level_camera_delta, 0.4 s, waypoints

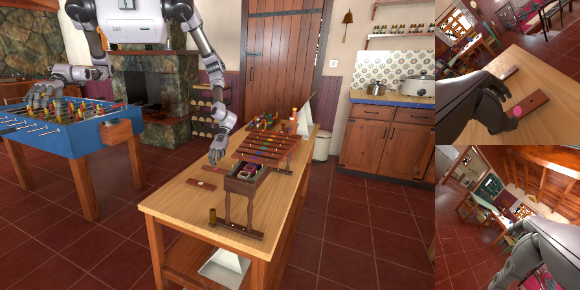R -644 205 871, -1 87 -50, 13 -49 -86, 96, tips 15 -12 123, 26 105 124, 5 106 125, -16 106 122, -40 102 103. L -11 517 1050, 0 100 0, 46 0 89, 40, tips 15 -19 124, 23 -74 125, 5 -74 125, -11 -40 66, -27 -38 59. Base. Camera 574, 0 38 92, 100 1 0

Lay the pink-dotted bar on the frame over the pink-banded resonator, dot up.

R500500500t500500500r500500500 L498540498500499500501t500500500i500500500m500500500r500500500l500500500 B500500500
